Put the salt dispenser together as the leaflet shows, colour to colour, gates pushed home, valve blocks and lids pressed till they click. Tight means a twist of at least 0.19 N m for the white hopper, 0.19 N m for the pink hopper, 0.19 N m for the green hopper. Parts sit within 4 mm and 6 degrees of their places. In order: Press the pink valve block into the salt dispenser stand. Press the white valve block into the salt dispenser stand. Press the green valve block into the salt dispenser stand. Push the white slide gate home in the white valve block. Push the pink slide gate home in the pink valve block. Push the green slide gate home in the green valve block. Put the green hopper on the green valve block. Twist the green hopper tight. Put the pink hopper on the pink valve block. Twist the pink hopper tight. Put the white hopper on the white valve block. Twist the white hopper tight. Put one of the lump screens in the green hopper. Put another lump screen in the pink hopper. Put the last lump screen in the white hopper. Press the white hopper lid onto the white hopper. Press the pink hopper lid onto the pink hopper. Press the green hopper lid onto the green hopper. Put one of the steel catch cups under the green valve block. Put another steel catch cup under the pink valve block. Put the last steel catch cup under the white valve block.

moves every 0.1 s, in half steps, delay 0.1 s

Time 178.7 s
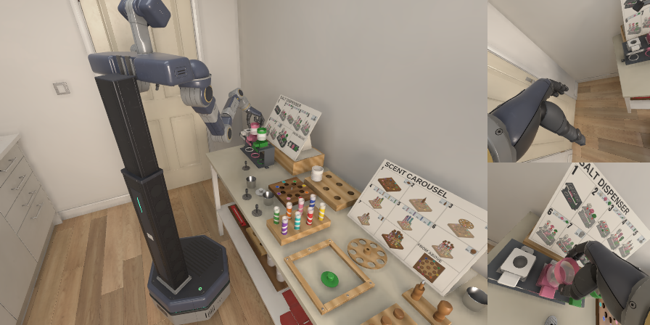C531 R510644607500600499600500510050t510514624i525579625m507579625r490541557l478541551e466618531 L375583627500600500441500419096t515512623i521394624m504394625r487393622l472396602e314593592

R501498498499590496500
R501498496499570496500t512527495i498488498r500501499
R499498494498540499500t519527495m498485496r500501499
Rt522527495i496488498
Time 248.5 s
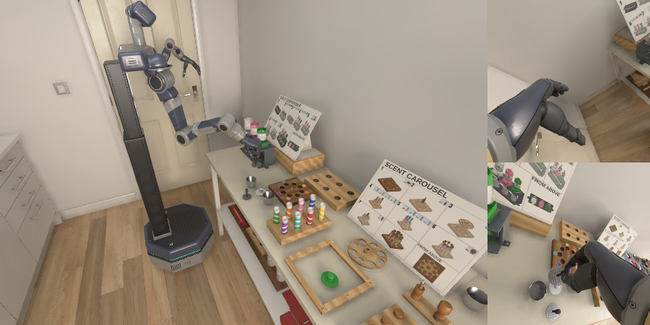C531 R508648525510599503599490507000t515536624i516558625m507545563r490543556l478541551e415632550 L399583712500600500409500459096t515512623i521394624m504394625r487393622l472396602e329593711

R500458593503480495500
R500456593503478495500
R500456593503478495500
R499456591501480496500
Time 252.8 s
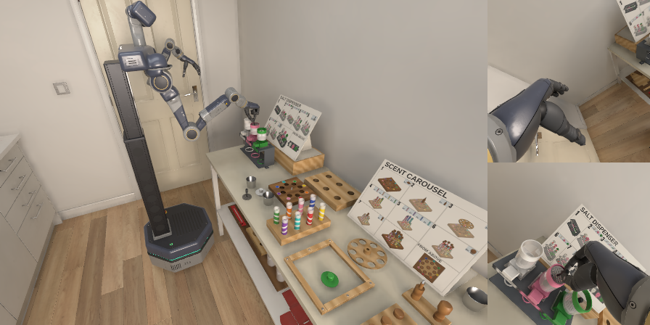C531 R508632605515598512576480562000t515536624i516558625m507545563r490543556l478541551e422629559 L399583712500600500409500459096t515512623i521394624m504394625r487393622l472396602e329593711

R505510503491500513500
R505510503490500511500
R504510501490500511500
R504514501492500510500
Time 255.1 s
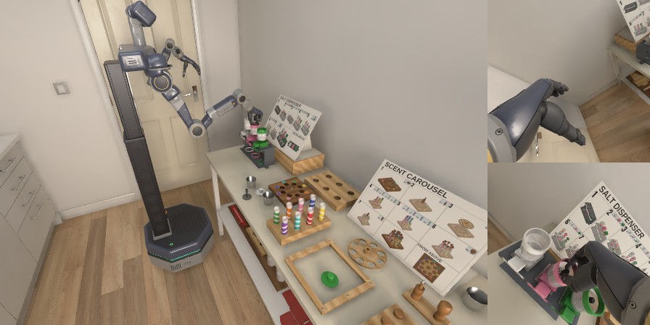C531 R510642606501600501578498563001t515536623i516560625m507545563r490543556l478541551e428627561 L399583712500600500409500459096t515512623i521394624m504394625r487393622l472396602e329593711

R499494496t500491502i499506501
R499478496i499506501
R498460492t500491502i499505501
R496446484i500500501
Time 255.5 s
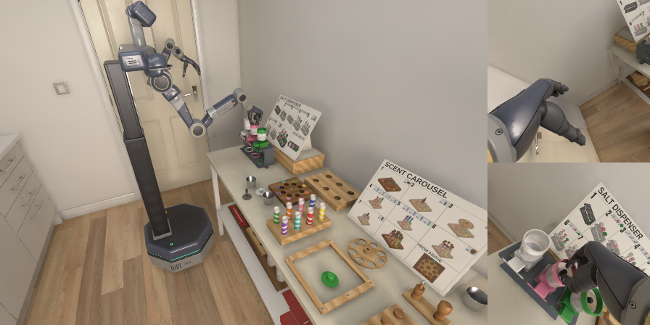C531 R510639606501600501577499563010t515530624i515566625m507545563r490543556l478541551e429626562 L400583712500600500409500459096t515512623i521394624m504394625r487393622l472396602e329593711

R492454459t500500499i500498500m500500502r500499502l500499501
R488480425t500503499i500497499r500499504l500499503
R484498401t500504499m499499507l501497504
R485502395t500502500i500499500m499499504r500499506l501499505
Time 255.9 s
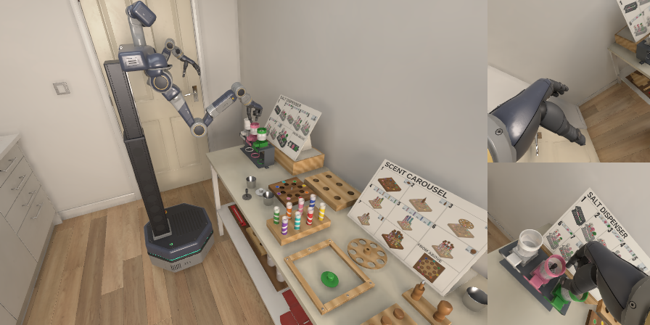C531 R508632594501600501578498563010t515529624i515564625m507544565r490542559l478540553e429627558 L399583712500600500409500459096t515512623i521394624m504394625r487393622l472396602e329593711

R485510397
R486520399m500500502r500499505l500500502
R485532403r500500502l500500502
R486544407m500500502r500500502
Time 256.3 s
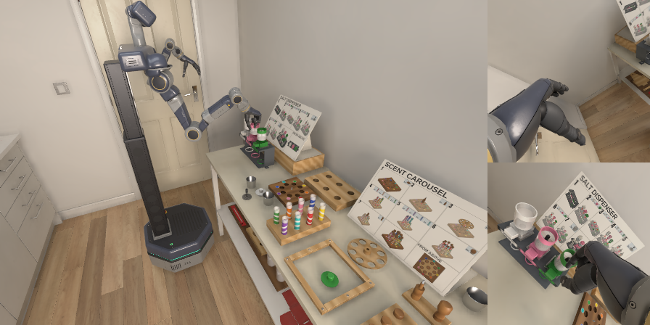C531 R505635572501600501578498563008t515530624i515564626m506543569r490540565l479539557e424629553 L399583712500600500409500459096t515512623i521394624m504394625r487393622l472396602e329593711

R487550411498500500500m500500502l500500502
R487552411m500500502
R487554411m500500502
R485554413m500500502
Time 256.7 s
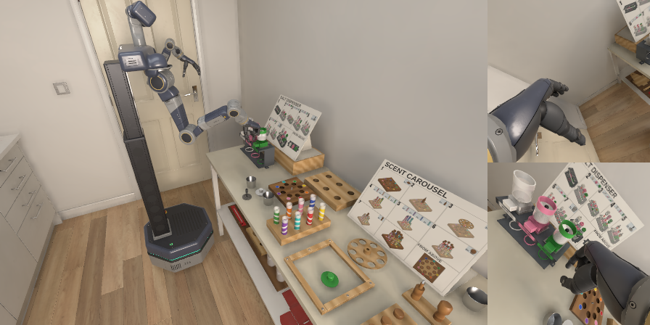C531 R503646552501600501578499563008t515530624i515564626m506543572r490540566l478539559e419631550 L399583712500600500409500459096t515512623i521394624m504394625r487393622l472396602e329593711

R485552413
R487552411m500501502
R487552413
R487552413
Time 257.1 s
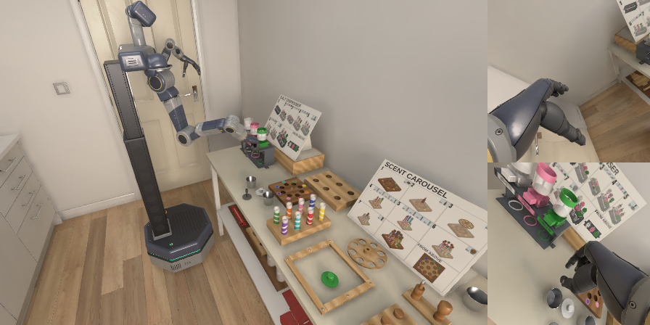C531 R500659532501600501578499563008t515530624i515564626m506543574r490540566l478539559e418631546 L399583712500600500409500459096t515512623i521394624m504394625r487393622l472396602e329593711

R487552413499500502500
R485552411
R485552413
R486550415
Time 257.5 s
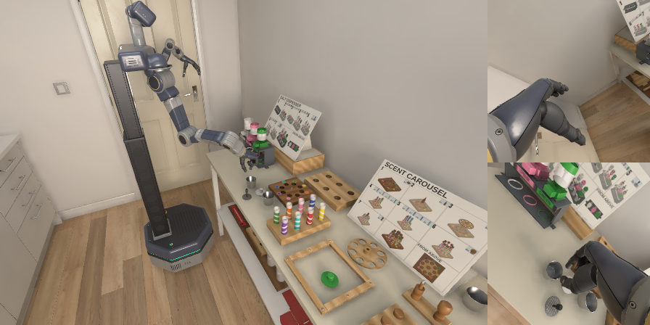C531 R497670513500600501578500563009t515530624i515564626m506544574r490540566l478539559e422628540 L399583712500600500409500459096t515512623i521394624m504394625r487393622l472396602e329593711

R489542429
R492530449
R493516471
R495504489
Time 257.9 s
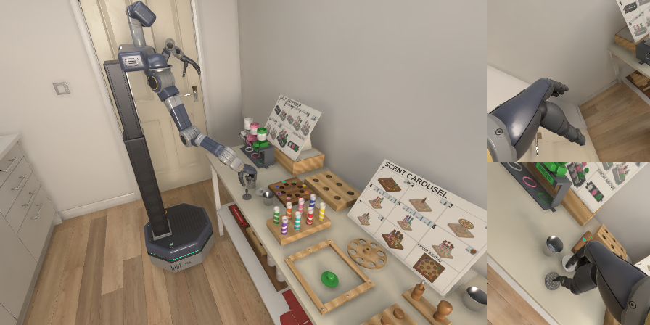C531 R496679499500600501577500563009t515530624i515564626m506544574r490540566l478539559e426626534 L400583712500600500409500459096t515512623i521394624m504394625r487393622l472396602e329593711

hold
R500498500
hold
hold
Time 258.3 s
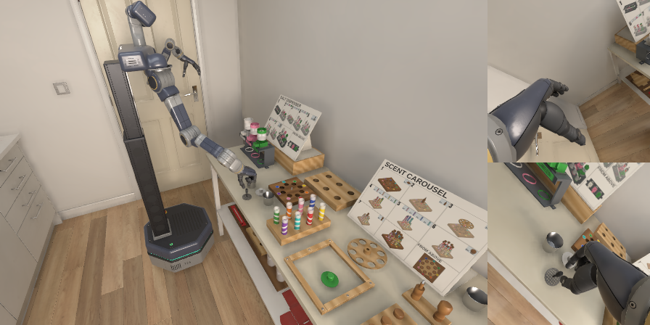C531 R496679499500600500578500563009t515530624i515564626m506544574r490540566l478539559e426626534 L399583712500600500409500459096t515512623i521394624m504394625r487393622l472396602e329593711

hold
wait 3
R497512503t500496501i500504500
R497526503
R498530500t500497500
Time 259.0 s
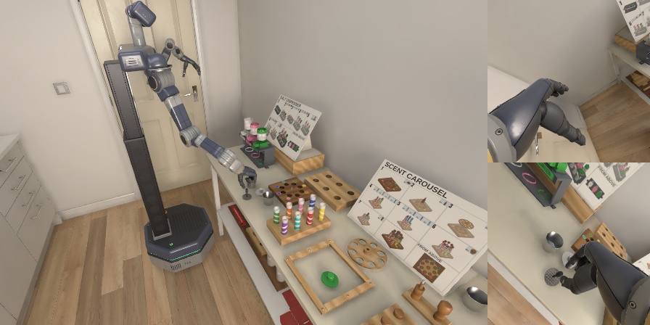C531 R495681499500600500578500563011t515528625i515565626m506544575r490540566l478539559e426626534 L399583712500600500409500459096t515512623i521394624m504394625r487393622l472396602e329593711

R498524499500502498500
R498514499
hold
hold
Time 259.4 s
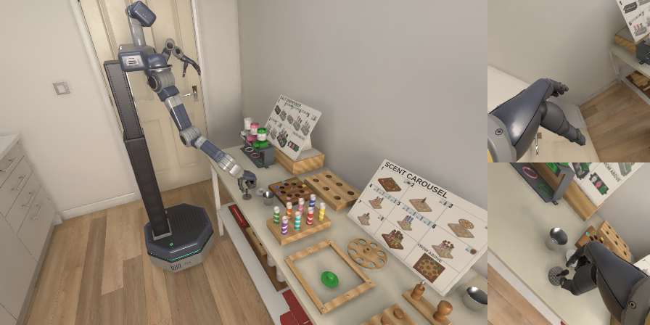C531 R495686499500600500578500562014t515526624i515567626m506544575r490540566l478539559e425626534 L400583712500600500409500459096t515512623i521394624m504394625r487393622l472396602e329593711

hold
Rt500505500i500494500
hold
Rt500505500i500494500
Rt500504500i501494500
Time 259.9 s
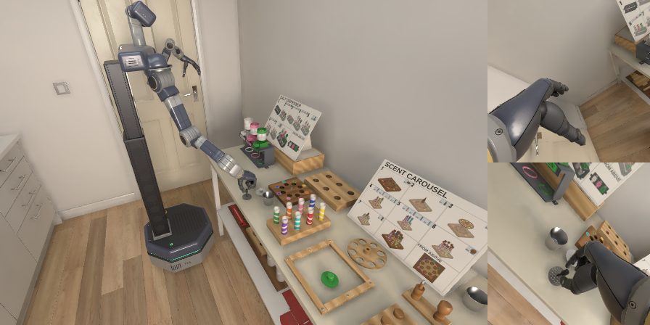C531 R495686499500600500578500562008t515530624i515562626m506544575r490540566l478539559e425626534 L399583712500600500409500459096t515512623i521394624m504394625r487393622l472396602e329593711

Rt500504500i501494500
Rt500504500i501494500
Rt500502500i500496499
Rt500507498i501492497m500500498r500500498l501500499
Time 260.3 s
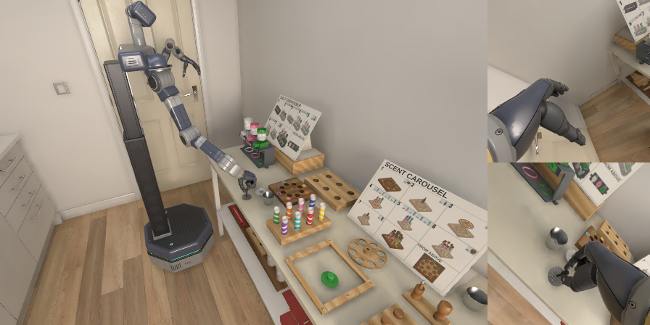C531 R495686499500600500578500562003t515533625i516558627m506544575r490540566l478539559e425626534 L399583712500600500409500459096t515512623i521394624m504394625r487393622l472396602e329593711

Rt501513496i502487495m500500497r500500497l501500497
Rt502515494i503486494m500500497r500500497
R500488500t502516495i503485495m500500497r500500497l501500497
R499472502m500500497r500500497
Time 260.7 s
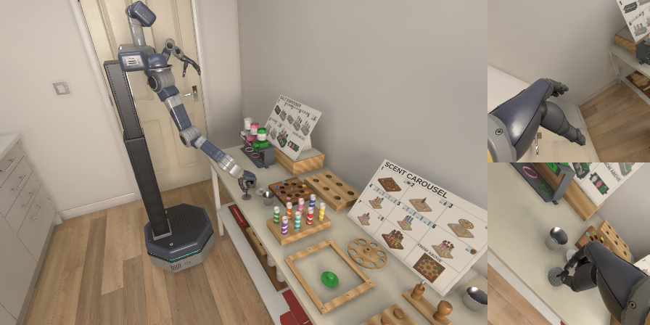C531 R495685499500600500578500562001t515535624i517557626m506544571r490540563l479539556e425626534 L400583712500600500409500459096t515512623i521394624m504394625r487393622l472396602e329593711

R499450515t502514495i502484494m500500497r500500497l500500498
R500428535m500500497r500500497l500500498
R499420556501500498500
R499430574503500497500m500500497r500501497l500501498
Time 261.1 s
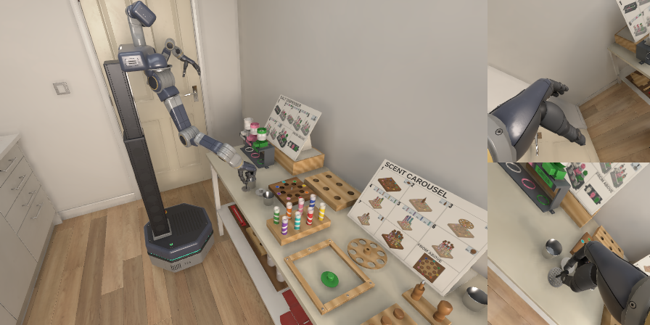C531 R496671506501600500578499562001t515534624i517556626m506544567r490540559l479539554e422628539 L400583712500600500409500459096t515512623i521394624m504394625r487393622l472396602e329593711

R500440586505498497500
R502448592505498497500i501485494m500500497
R502452592503500497500r499501499l500501499
R502454594505500495500
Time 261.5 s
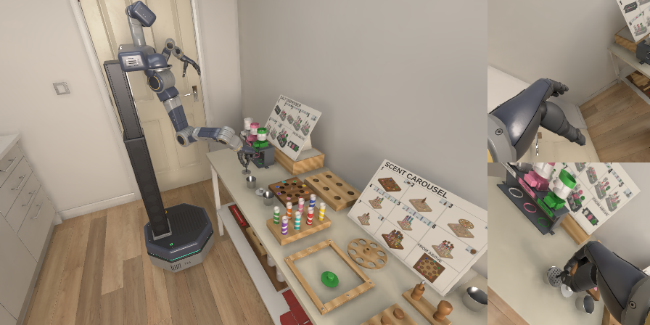C531 R496659527504600502578495563001t515534624i516556626m507544564r490541557l479540552e416631546 L399583712500600500409500459096t515512623i521394624m504394625r487393622l472396602e329593711

R502454594505500495500m500501499l500501499
R502454594503500497500t502510497i502490496m500501499r500501499l500501499
R502454594503500497500t501507499i501493498
R500454593505500495500m500500501r500501500l500500501
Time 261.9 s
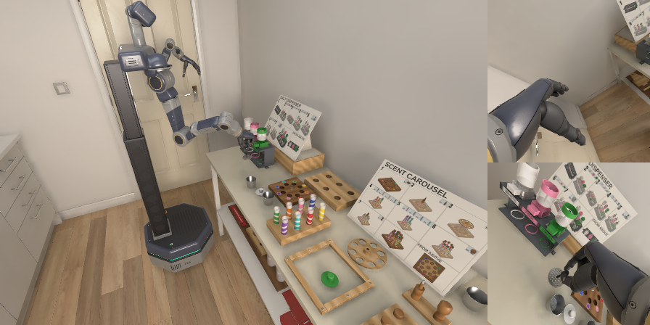C531 R497649548507600505578492563002t516534624i516557626m507545563r490542556l478542551e411633551 L399583712500600500409500459096t515512623i521394624m504394625r487393622l472396602e329593711

R502452592505500495500r500500501
R502452592505500497500
R502454592505500497500
R502454594503500495500
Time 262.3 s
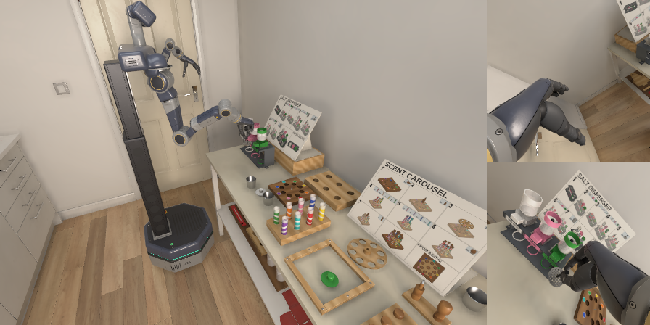C531 R497638569510599508577487562002t516534625i516557626m507545564r490542557l478541552e411633553 L399583712500600500409500459096t515512623i521394624m504394625r487393622l472396602e329593711

R502454594503500495500
R502452592505498495500
R502452592505498495500
R502452592505500495500
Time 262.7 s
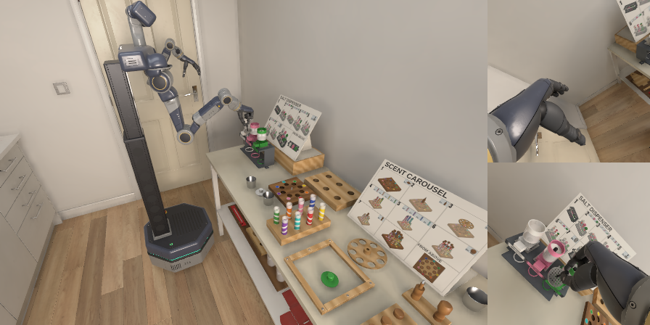C531 R498628591514599510576483562002t516534625i516557626m507545564r490542557l478541552e416632555 L399583712500600500409500459096t515512623i521394624m504394625r487393622l472396602e329593711

R502458594
R501468597503500497500
R501486597505500495500
R503510596505500495500
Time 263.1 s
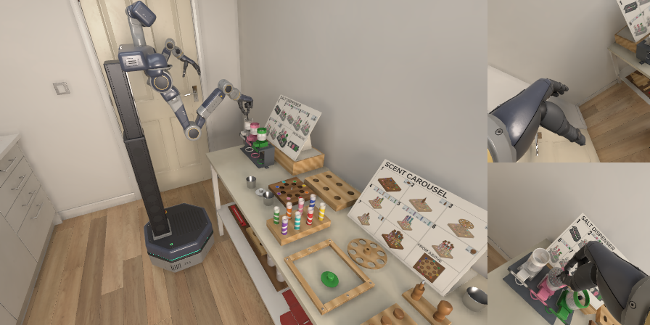C531 R499621613516598513576479561002t516534625i516557626m507545564r490542557l478541552e423629561 L399583712500600500409500459096t515512623i521394624m504394625r487393622l472396602e329593711

R501520582505500495500t500508497i501491497m500499501r500500501
R499518556t500510497i502490497r500501500l501500500
R499510529t500511497i502488496m500500499
R500504508t500509497i502490496r500501498l500500499
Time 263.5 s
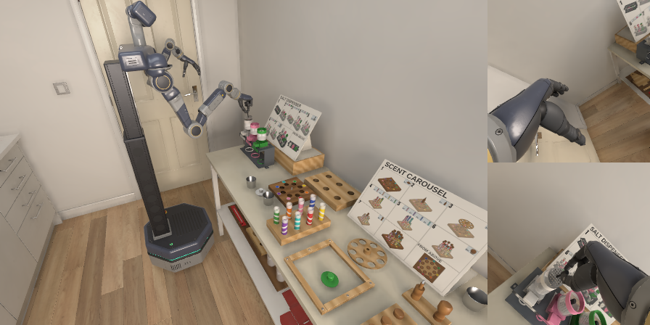C531 R499625627518597514576477561001t515534625i516557626m507544565r490543557l478541552e423628564 L399583712500600500409500459096t515512623i521394624m504394625r487393622l472396602e329593711

Rt500507498i501492497r500500499
Rm500500501r500499500l501500500
Ri501493498r500499501l501500501
hold
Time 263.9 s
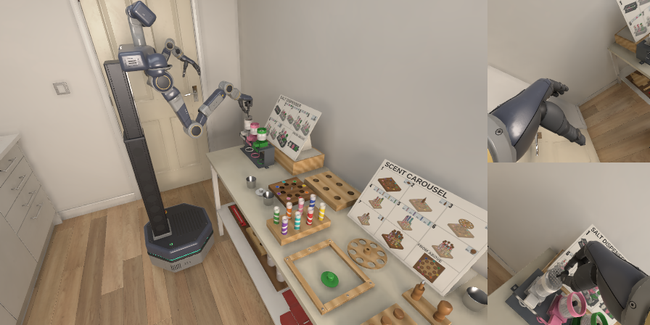C531 R499625627518597515576476561002t515534625i516557626m507545564r490542557l479541552e423628564 L399583712500600500409500459096t515512623i521394624m504394625r487393622l472396602e329593711

hold
R499498496
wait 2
R499500496501500498500
R498504499503500495500
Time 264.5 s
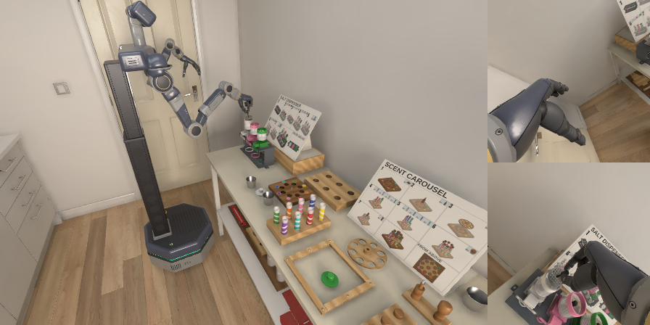C531 R499625627519597515576476561002t515534624i516557626m507545565r490542557l479541552e422629564 L399583712500600500409500459096t515512623i521394624m504394625r487393622l472396602e329593711

R498508499503500495500
R495510497
R492508494
R491502490
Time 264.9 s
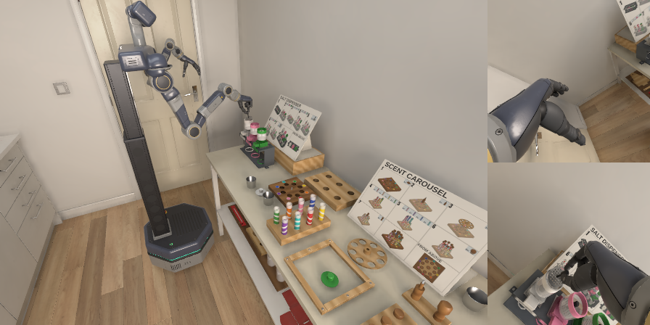C531 R498627627521596516575473561002t515534624i516557626m507545565r490542557l479541552e419630562 L399583712500600500409500459096t515512623i521394624m504394625r487393622l472396602e329593711

R494504491
R497510497
R500510498
R500508498
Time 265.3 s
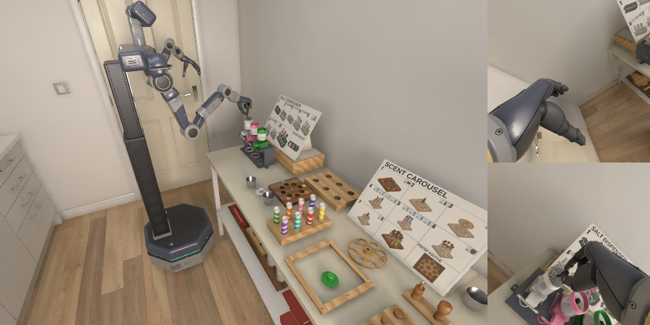C531 R498629626521596516575473561002t515534624i516557626m507545565r490542557l479541552e418630562 L399583712500600500409500459096t515512623i521394624m504394625r487393622l472396602e329593711

R500506498
hold
hold
hold
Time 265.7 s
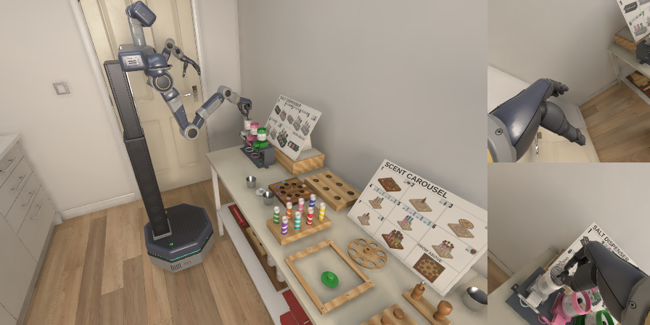C531 R498630627521596516575473561002t515534624i516557626m507545565r490542557l479541552e418631561 L399583712500600500409500459096t515512623i521394624m504394625r487393622l472396602e329593711

R501502498499500502500
R504504499496500507500
R505508503494500510500
R505510505493500512500
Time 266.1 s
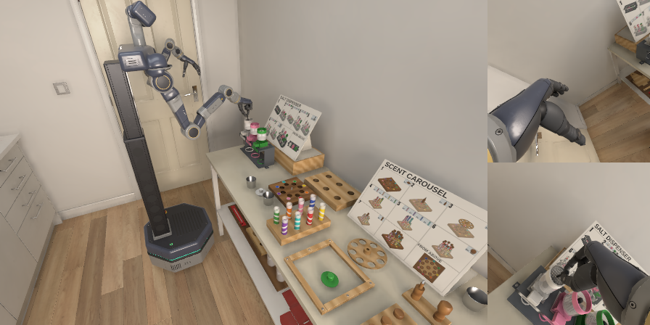C531 R499631627517598513576479561002t515534624i516557626m507545565r490542557l479541552e420629563 L399583712500600500409500459096t515512623i521394624m504394625r487393622l472396602e329593711

R507510502491500513500
R507510502491500513500
R505512503493500512500
R505512503493500512500
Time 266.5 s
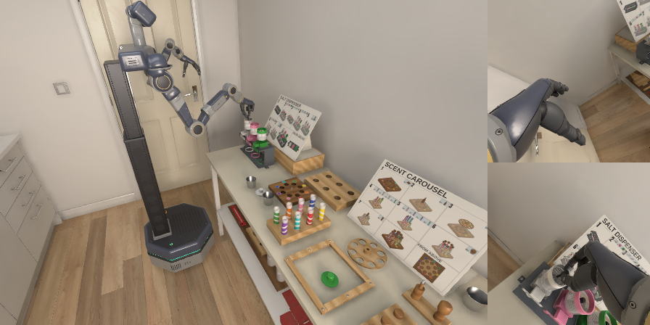C531 R500634628507600507578490562002t515534624i516557626m507545565r490542557l479541552e426627566 L399583712500600500409500459096t515512623i521394624m504394625r487393622l472396602e329593711

R504516501494500510500
R502520500496500507500
R501524498
R500526498
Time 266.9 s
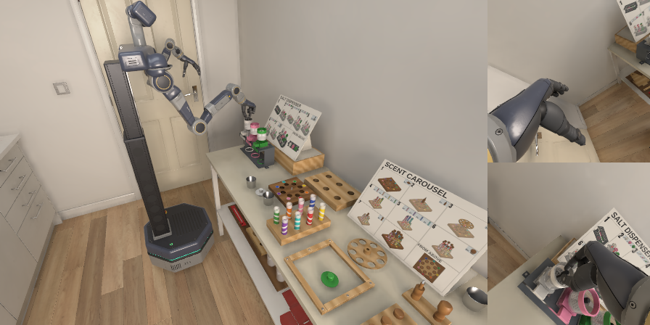C531 R501639629501600503578497563002t515534624i516557626m507545565r490542557l479541552e428626567 L399583712500600500409500459096t515512623i521394624m504394625r487393622l472396602e329593711

R499524496
R499516496
R500506498500500500500
Rt502507498
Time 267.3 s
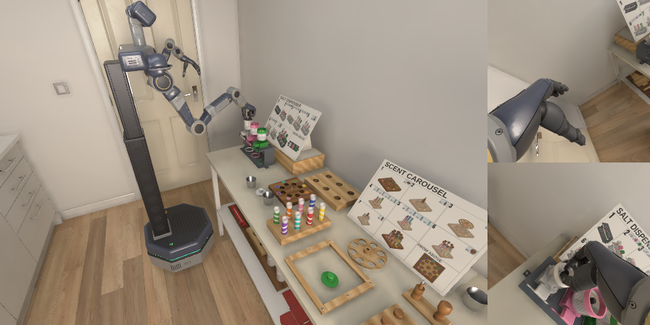C531 R501643629501600503578497563002t515534624i516557626m507545565r490542557l479541552e426626566 L399583712500600500409500459096t515512623i521394624m504394625r487393622l472396602e329593711

hold
hold
Rt500504499i500496499
Rt499500500i500501500
